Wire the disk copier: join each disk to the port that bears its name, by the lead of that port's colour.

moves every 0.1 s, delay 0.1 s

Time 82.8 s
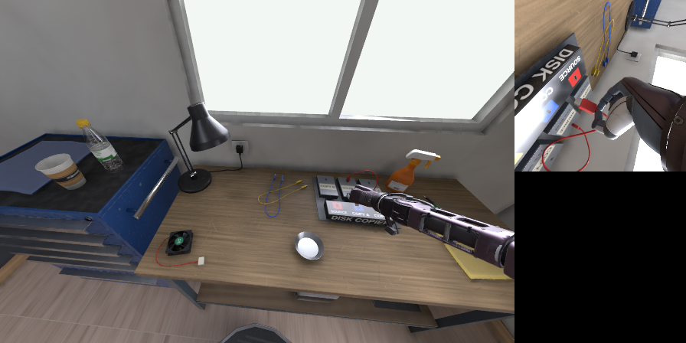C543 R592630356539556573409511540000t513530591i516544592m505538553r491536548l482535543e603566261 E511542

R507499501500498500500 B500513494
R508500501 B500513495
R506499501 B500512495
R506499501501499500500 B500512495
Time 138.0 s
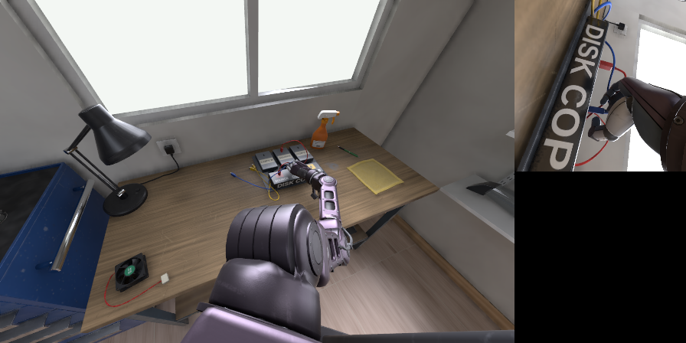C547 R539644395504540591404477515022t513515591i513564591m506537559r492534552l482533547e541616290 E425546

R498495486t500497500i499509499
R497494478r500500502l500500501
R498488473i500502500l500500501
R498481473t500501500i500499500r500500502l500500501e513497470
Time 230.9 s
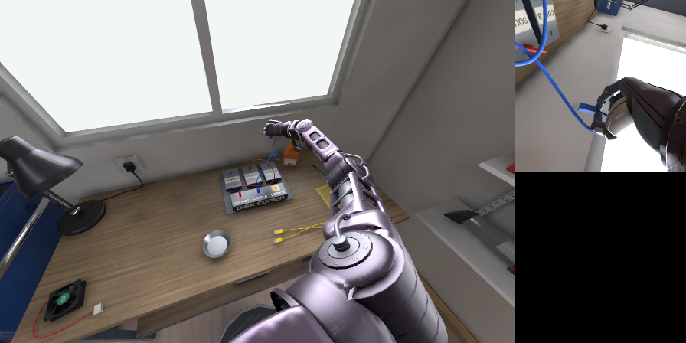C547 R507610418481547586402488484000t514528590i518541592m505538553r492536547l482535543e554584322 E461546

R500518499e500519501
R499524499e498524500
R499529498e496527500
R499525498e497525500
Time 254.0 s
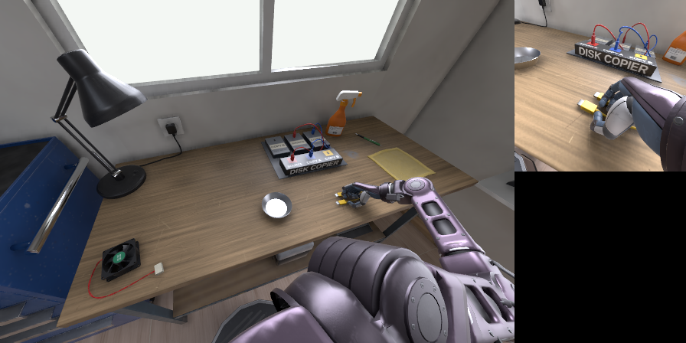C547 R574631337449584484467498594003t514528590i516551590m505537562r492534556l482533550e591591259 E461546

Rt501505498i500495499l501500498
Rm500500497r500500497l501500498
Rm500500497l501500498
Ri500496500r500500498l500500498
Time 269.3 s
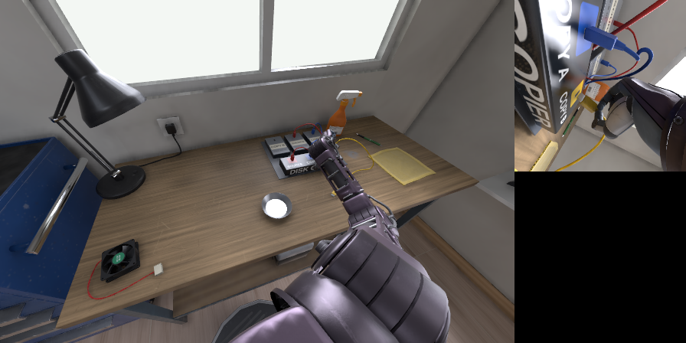C547 R577611395588539528469501595000t514531591i516543592m506537553r492536547l482535543e566603299 E461546

R497501499
R496500498
R495500498499500501500
R495500498499500503500
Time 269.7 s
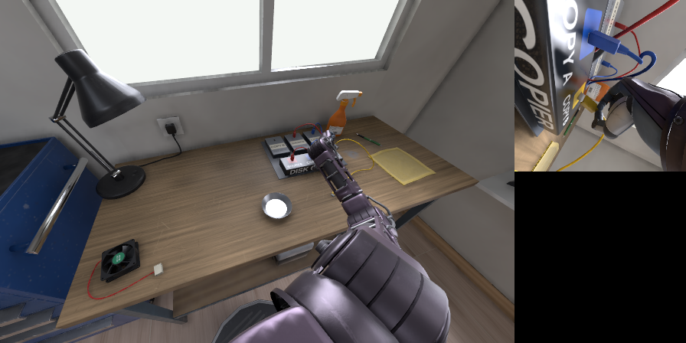C547 R576612395588539528469501595000t514531591i516544592m506537553r492536547l482535543e566603299 E461546

R494500498498500504500
R493500498498500505500t502507496i501493495
R493500498498500505500t503509496i502492495
R493501498499500504500t503510495i502491494
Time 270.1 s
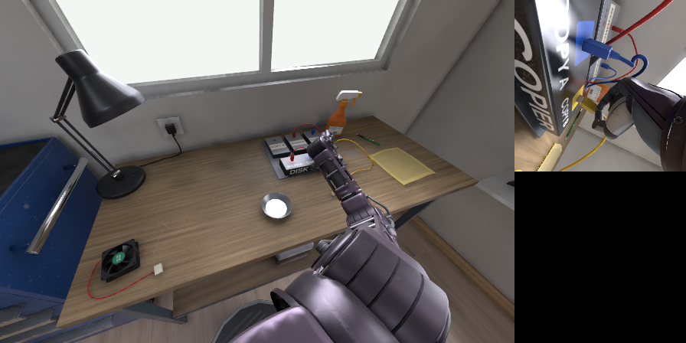C547 R574612395585545527469501595000t513531591i516544592m506537553r492536547l482535543e566603300 E461546

R494502498499500503500t503511495i502490493m500500499
R495502498499500502500t503512494i503488492
hold
hold
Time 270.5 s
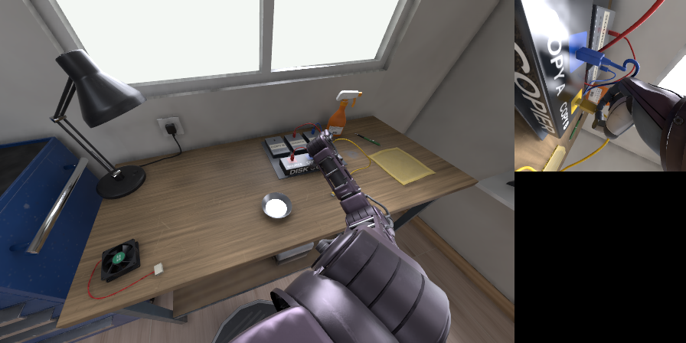C547 R572611394584548527469501595000t513531591i516544593m506537552r492536547l482535543e565604300 E461546

hold
hold
hold
hold
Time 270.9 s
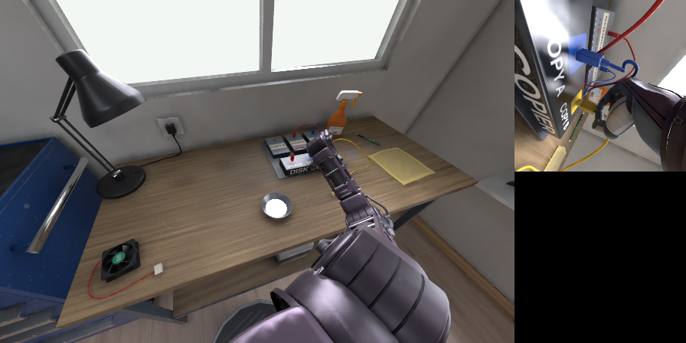C547 R572611394584548527469501595000t513531591i516544593m506537552r492536547l482535543e565604300 E461546

hold
hold
hold
hold
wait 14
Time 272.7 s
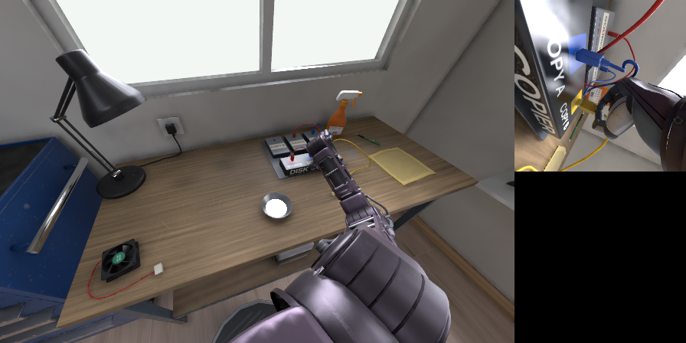C547 R572611394584548527469501595000t513531591i516544593m506537552r492536547l482535543e565604300 E461546

hold
hold
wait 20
R497503499
R495503499500499500500
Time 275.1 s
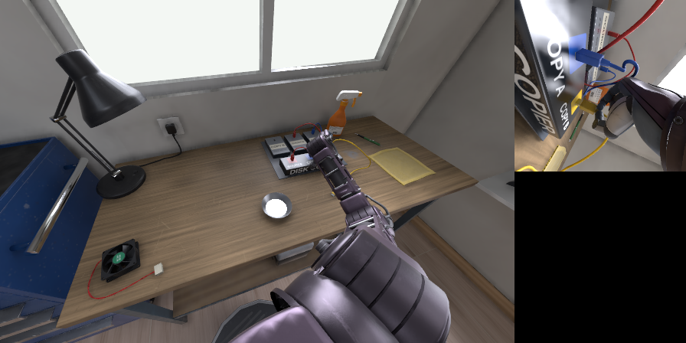C547 R572611394584548527469501595000t513531591i516544593m506537552r492536547l482535543e565604300 E461546

R495503499500495500500
R497503499499493500500
R499503499499498500500
R500503500499504500500
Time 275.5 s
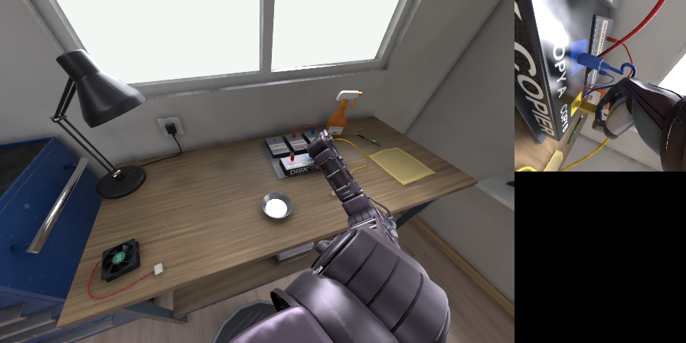C547 R571611394582548531464501593000t513531591i516544593m506537552r492536547l482535543e566604299 E461546

R499503500500509500500
R499503500500510500500
R499503500500509500500
R500503500499506500500
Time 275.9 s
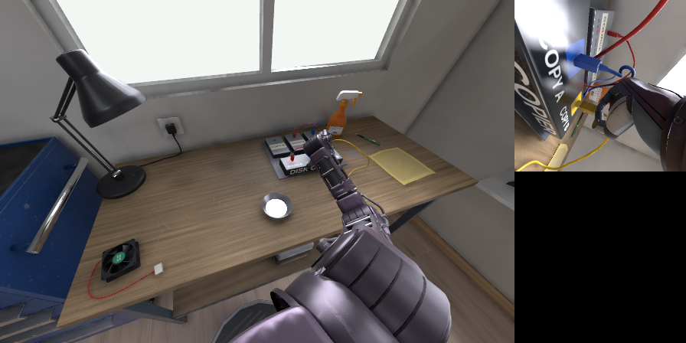C547 R571611394585548521475500597000t513531591i516544593m506537552r492536547l482535543e563604302 E461546

R501503500499500501500
R502503500499495500500
R502503500500493500500
R502503500500494500500
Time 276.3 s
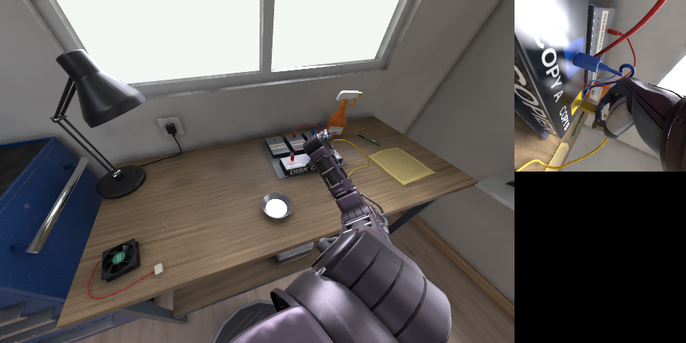C547 R572611394584548524472501596000t513531591i516544593m506537552r492536547l482535543e564604301 E461546

hold
hold
hold
hold
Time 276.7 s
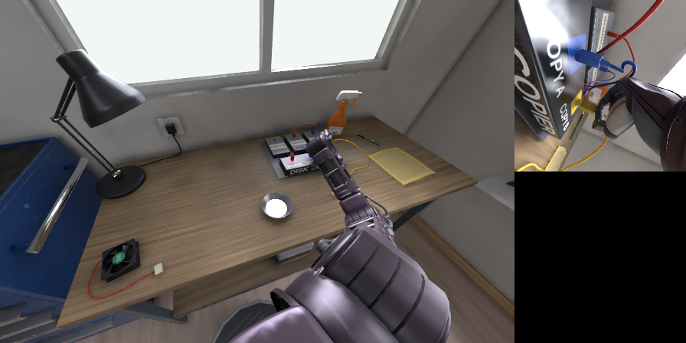C547 R572611394584548527469500595000t513531591i516544593m506537552r492536547l482535543e565604300 E461546

hold
R500499500
R501497500
R503496501
R505496502t502509496i502491494
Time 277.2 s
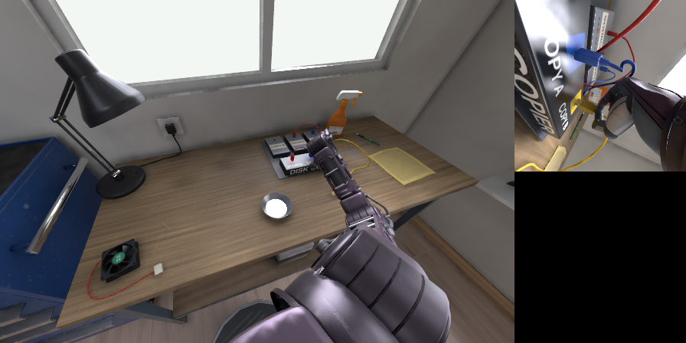C547 R573611394583548527469501595000t513531591i516544593m506537552r492536547l482535543e565603300 E461546

Rt502506497i502494496
hold
Rm500500501
hold
